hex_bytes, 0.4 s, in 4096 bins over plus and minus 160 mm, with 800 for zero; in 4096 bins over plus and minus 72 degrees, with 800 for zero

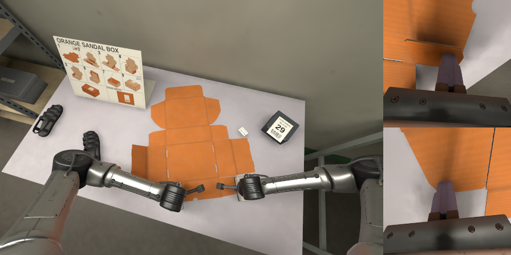R 214 790 10, 0 100 0, -11 0 99, 0. L -60 757 -20, 0 100 0, 10 0 -99, 0. Base. Head 0 69. Camera 804, 0 93 36, 100 0 0

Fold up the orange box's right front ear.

6957F8799800800800FFF8397FC879800800800FEA800800800800800
